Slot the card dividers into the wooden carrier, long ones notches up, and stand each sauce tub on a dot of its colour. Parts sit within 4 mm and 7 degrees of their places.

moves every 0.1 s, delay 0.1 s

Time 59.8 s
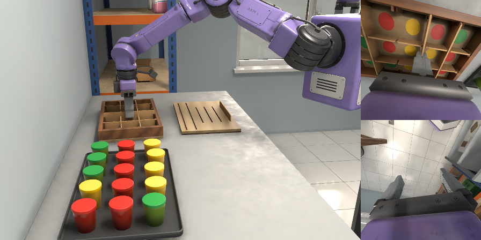C520 R679532631500600500415500447094e661464550 L456595526500600500517500401002e530500519

L500508500
L500507500500500500518
hold
hold
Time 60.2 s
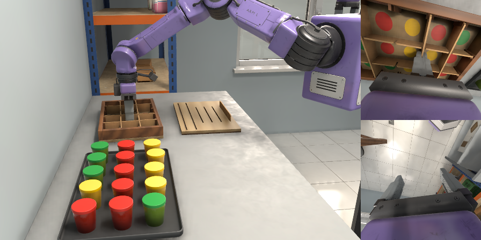C520 R678532631500600500415500447094e661464550 L456598526500600500517500401013e529502520

L500501500
hold
hold
L500488500
L500476500
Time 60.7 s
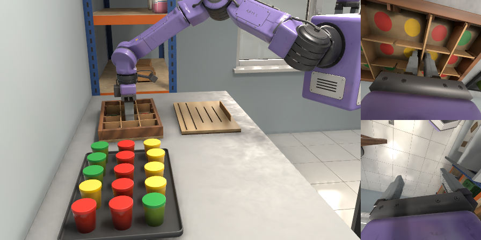C520 R679532631500600500415500447094e661464550 L456598526500600500517500401020e529502520

L501464501
L504461501500501500500
L510466503500506499500e515479500
L517474504500512499500e518479502
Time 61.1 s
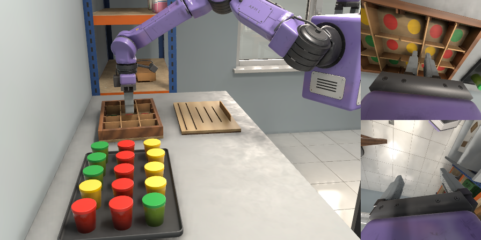C520 R679532631500600500415500447094e661464550 L457588526499600500516500401020e531497519

L526483507500518499500
L535488510500521500500
L542492512500523500500
L547495513500523500500
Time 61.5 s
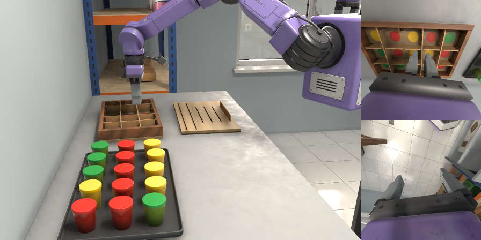C520 R678532631500600500415500447094e661464550 L465583528500600500498500400020e538490519

L548497512500524499500
L547499513500524499500
L545499512500524499500e531482503
L545500512500524500500
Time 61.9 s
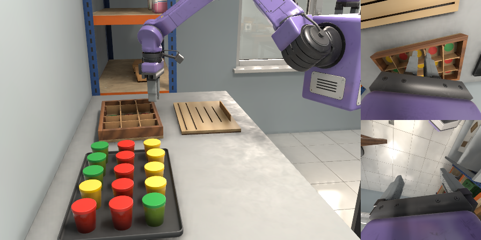C520 R679532631500600500415500447094e661464550 L479582532500600500473500404020e548482520

L545500512500524500500
L545500512499525500500
L544500512499525499500
L544500512499525499500
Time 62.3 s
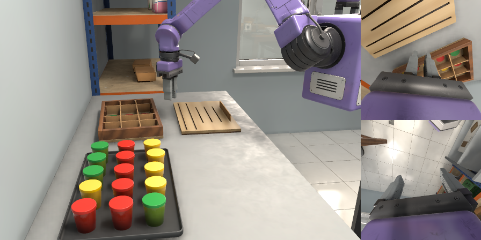C520 R679532631500600500415500447094e661464550 L491582536500600500452500412020e557477521

L544500512500524499500
L544500512500524499500
L544499512500524500500
L544499512500525500500e527489494
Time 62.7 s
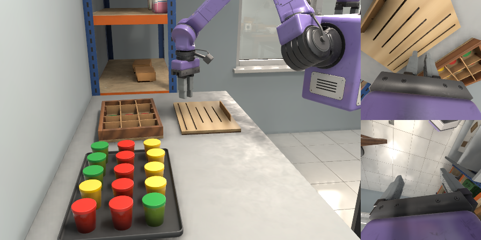C520 R678532631500600500415500447094e661464550 L506582540500600500429500430020e566473519

L544500512500525500500e527490494
L545500512500524499500e526491493
L548500512500523499500e524491490
L550500513500523499500e520490485
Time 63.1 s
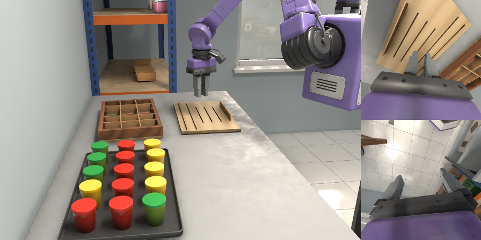C520 R679532631500600500415500447094e661464550 L520582544500600500413499451020e574470517

L550502513500523499500e515490483
L547503513500523499500e507490482
L539505511500523500500e502493486
L529507508500521500500
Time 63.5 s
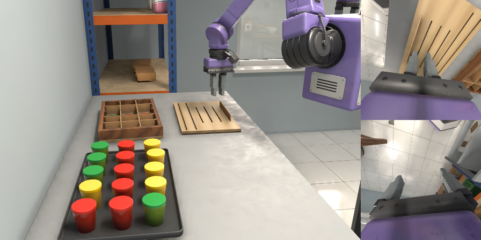C520 R679532631500600500415500447094e661464550 L533582547500600499404500471020e580467513

L518510505500515500500
L509511503
L504509501
hold
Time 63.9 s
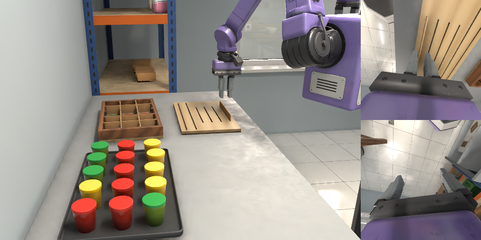C520 R679532631500600500415500447094e661464550 L541585549500600499401499489020e579466511

hold
hold
hold
L500511500
L499522500501500499500
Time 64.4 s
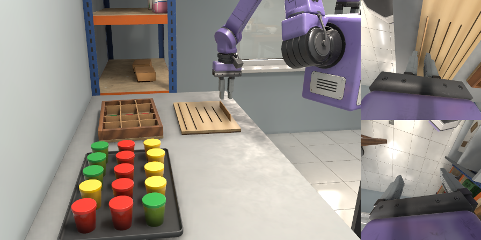C520 R679532631500600500415500447094e661464550 L541586549500600499401500490020e578466512

L499532500
L499534500
L500529500
L501522500
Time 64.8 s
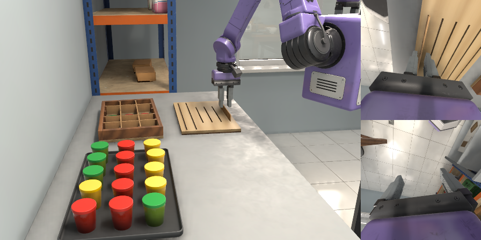C520 R678532631500600500415500447094e661464550 L541595549501600500401501489020e573469516

L501513499
hold
hold
L500501500500500500480
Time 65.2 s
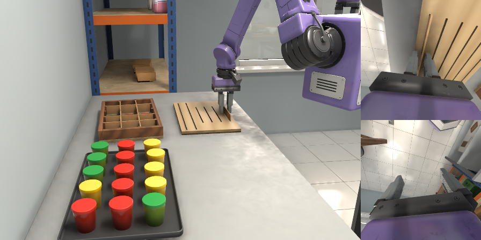C520 R679532631500600500415500447094e661464550 L541600549501600500401501490020e570472520

L500500500
hold
hold
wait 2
L500488500
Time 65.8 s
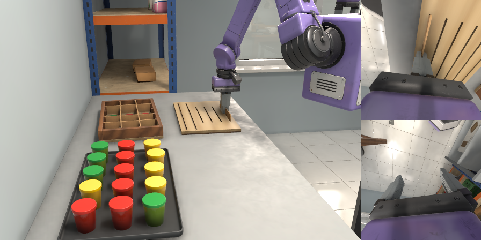C520 R678532631500600500415500447094e661464550 L541600549501600500401501490002e570472520

L500475500
L500463500
L498459500
L493465499500495500500e520488482
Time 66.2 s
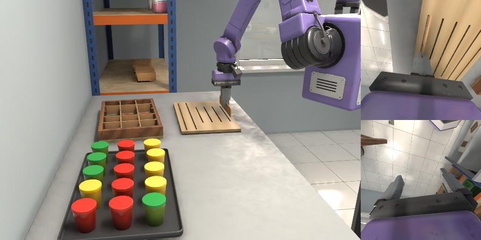C520 R678532631500600500415500447094e661464550 L541594549501600500401501490002e573469516

L486473498500490500500
L475482498500483500500
L466488497500479500500
L457492496500477500500
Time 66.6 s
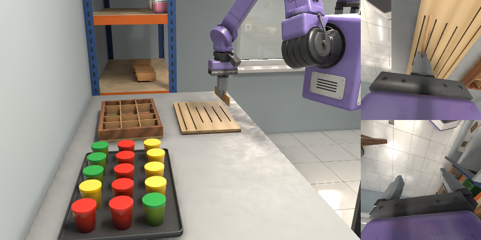C520 R679532631500600500415500447094e661464550 L536584549501600500402501479002e577466511

L452495495500477500500
L450497494500477500500
L451499494499476501500
L452500495499475501500
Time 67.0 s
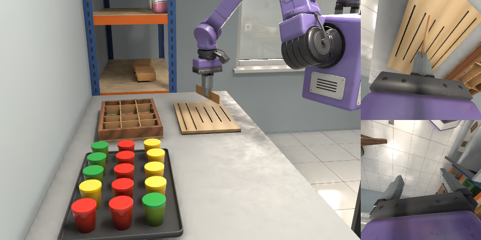C520 R678532631500600500415500447094e661464550 L522582547501600501410501455002e572468514

L453500495500475501500
L454500495500475501500
L454500494500475501500
L454500494500475501500
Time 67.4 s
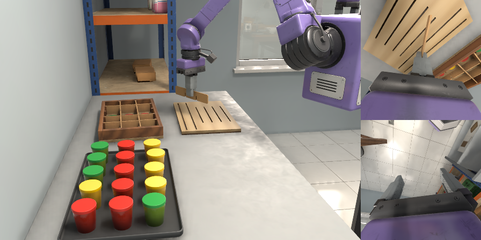C520 R679532631500600500415500447094e661464550 L509582546501600500423501436002e564471517

L454500495500475500500
L454500495500476500500e476518510
L454500495500476500500
L454500495500475501500
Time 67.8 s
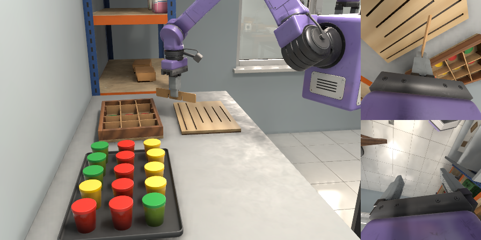C520 R679532631500600500415500447094e661464550 L494582544501600500446501416002e557476519

L454500495500475501500
L454500495500475501500
L453500495500476501500
L451500494500476501500
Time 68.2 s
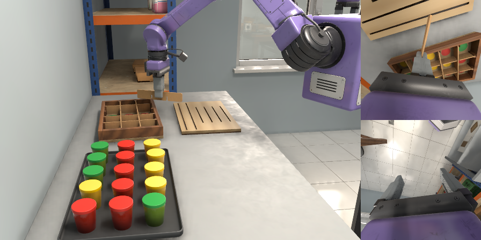C520 R679532631500600500415500447094e661464550 L479582543501600500470500405002e549483522

L448501494500477501500
L448502494500477500500
L450503494500476500500
L458505495500477501500
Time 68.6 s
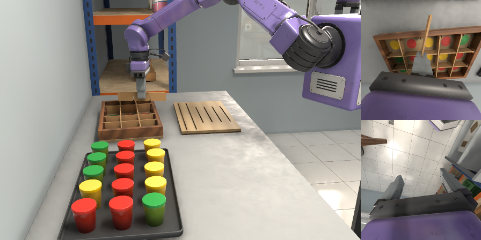C520 R679532631500600500415500447094e661464550 L464583541501600500494500400002e538491521

L469508496500479501500
L481510498500485501500
L491511499
L496509500
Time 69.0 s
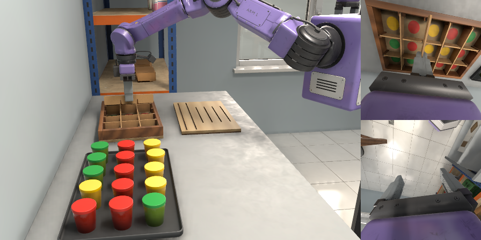C520 R678532631500600500415500447094e661464550 L454585540500600500515500401002e530500520

L499505500
hold
hold
hold
L500500500500500501500
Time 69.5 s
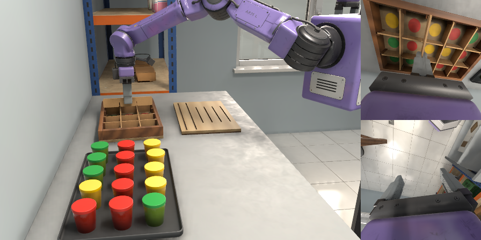C520 R678532631500600500415500447094e661464550 L454587540500600500517500401002e529502520

L500501501500500504500
L500503501499500507500
L500505500499500507500
L500506499
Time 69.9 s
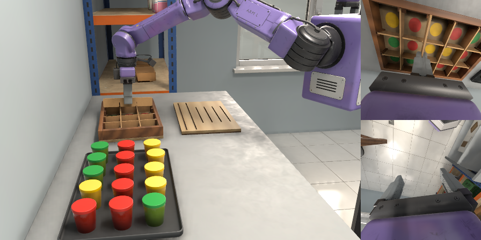C520 R678532631500600500415500447094e661464550 L454587540496600500517501401002e531501521

L500507499
L500508500
L502508500
L503507501
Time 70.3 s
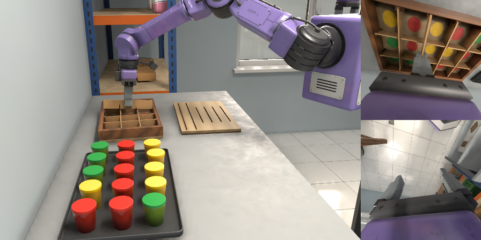C520 R679532631500600500415500447094e661464550 L453589540493600499517500401002e532501522

L503508501500500499500
L502507501500500496500
L500507501501500495500
L499508500501500494500
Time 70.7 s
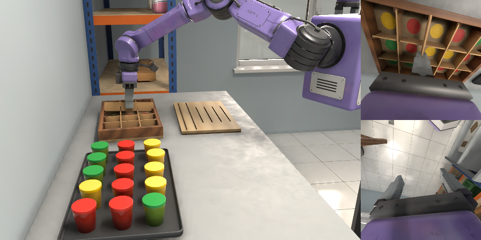C520 R679532631500600500415500447094e661464550 L454591540495600499517500401002e532502522

L499508500501500495500
L499507500
L499507500
L500508500
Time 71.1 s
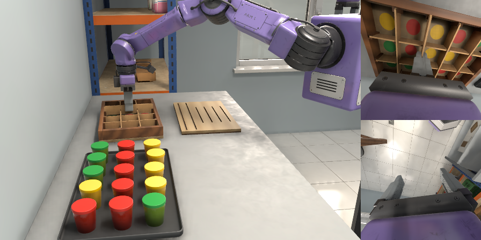C520 R678532631500600500415500447094e661464550 L454594540500600500517500401002e528505520

L500508500
L500508500
L500508500
L500508500500500500518
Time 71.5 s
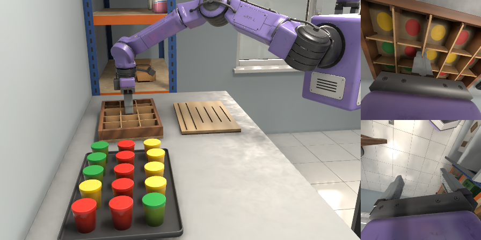C520 R679532631500600500415500447094e661464550 L454596540500600500517500401002e528507520

hold
L500504500
hold
hold
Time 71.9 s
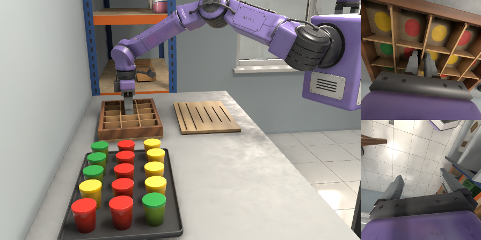C520 R678532631500600500415500447094e661464550 L454598540500600500517500401020e527508521

hold
L500488500e504495502
L500475500
L501458499
L503449494500501500506
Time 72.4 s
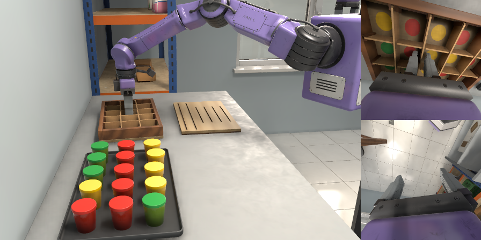C520 R678532631500600500415500447094e661464550 L454596540500600500517500401020e528507521

L508452478500506500500
L513463460500511500504
L518478444500514500500
L521489435500516500505e515462478
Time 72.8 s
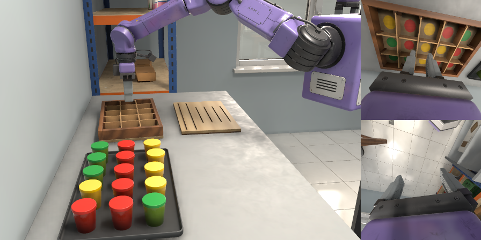C520 R679532631500600500415500447094e661464550 L455582536500600500512500401030e532496518

L523495431500517499500
L524498429500517499505
L524499429500517499500
L524500428499518500505
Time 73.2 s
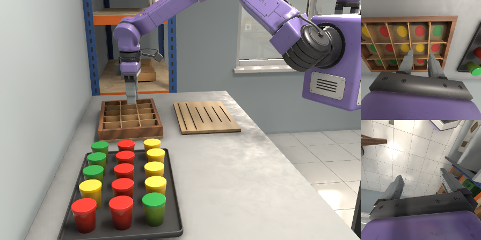C520 R678532631500600500415500447094e661464550 L462579515500600501495501400040e536485510

L525501428499518500500
L525501429499518500504e508480466
L525501429500518499500e507483465
L524500430500517499504e506485464
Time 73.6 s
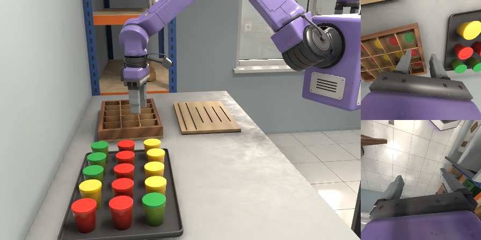C520 R678532631500600500415500447094e661464550 L469579493500600500476500403049e539477499

L523501432500516500500e506488465
L522503436499514500503e503493475
L519507445499513500500e500498485
L515510456499512500500e496503493
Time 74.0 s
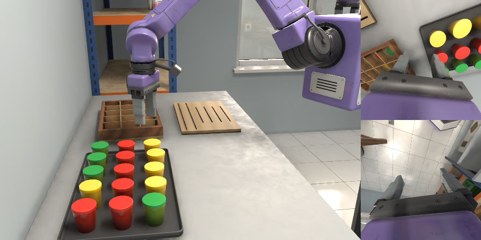C520 R678532631500600500415500447094e661464550 L475579475500600501461501408055e540473488

L509512472499509500500e493505496
L505513485e493505498
Le494504499
L501506498
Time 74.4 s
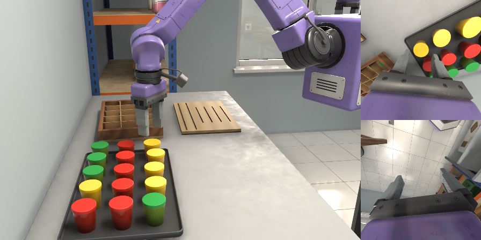C520 R679532631500600500415500447094e661464550 L480582461500600501450500413056e539474486

L500502500500500500500
hold
hold
L500508501
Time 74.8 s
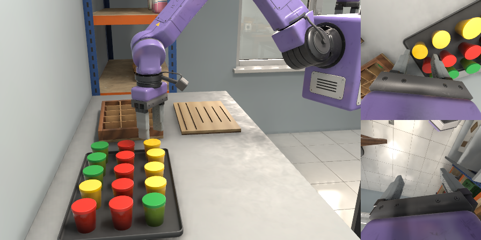C520 R679532631500600500415500447094e661464550 L480584461500600500450500414056e538474486

L501516502
L501523502
L501524502
L501521500
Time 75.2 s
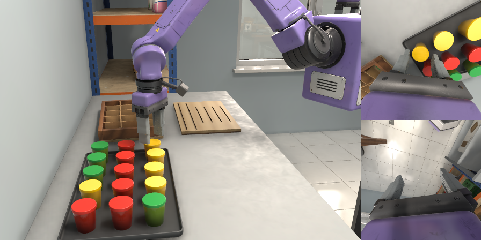C520 R679532631500600500415500447094e661464550 L480589461500600500450500414056e536476485

L500515500
hold
L500504500
hold
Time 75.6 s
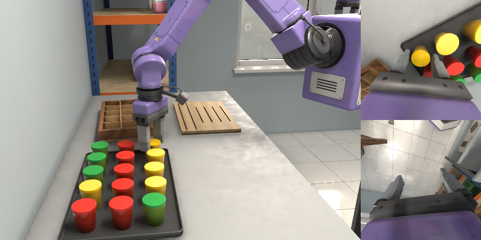C520 R678532631500600500415500447094e661464550 L480593461500600500450500414056e534478484

L500501500500500500486
L500500500
hold
hold
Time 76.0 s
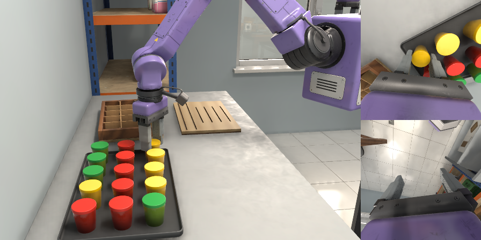C520 R678532631500600500415500447094e661464550 L480594461500600500450500414044e533478484

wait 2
L500487500
L500472501
L500453503
L499441509e529481521
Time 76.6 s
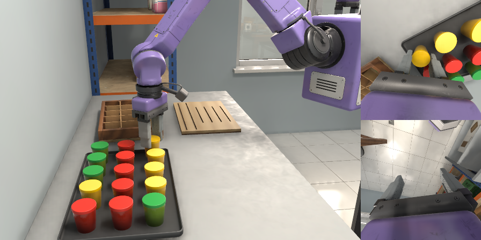C520 R678532631500600500415500447094e661464550 L480589461500600500450500414044e535477485

L497445527500501500500e527486534
L493458548
L490476566500502499500
L488489575500502499500
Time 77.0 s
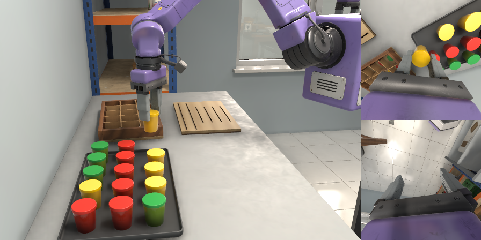C520 R679532631500600500415500447094e661464550 L479574467500600500449500414044e543472493

L488496578500502499500
L488499579500502500500
L489500579500502500500e503513533
L489500580e501513529
